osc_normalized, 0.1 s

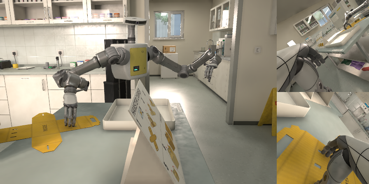R 244 -752 836, -6 -14 -99, 81 -58 3, 80, tips 11 3 134, 25 98 135, 6 99 135, -11 99 131. L 592 268 949, 6 -47 -88, -11 88 -47, 69, tips 12 -8 134, 25 -93 135, 6 -94 135, -11 -94 131. Base. Camera 1183 -1397 1236, -59 77 -22, 80 61 -2

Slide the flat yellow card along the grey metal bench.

[-0.050, 0.071, 0.001, 0.002, 0.004, 0.055, -0.58, 0.000, 0.000, 0.000, 0.000, 0.000, 0.000, 0.000, 0.000, 0.000, 0.000, 0.000, 0.000, 0.000, 0.000, 0.000, 0.000, 0.000, 0.000, -0.33, 0.000, 0.000, 0.000, 0.000, 0.000, 0.000, 0.000, 0.000, 0.000, 0.000, 0.000, 0.000, 0.000, 0.000, 0.000]
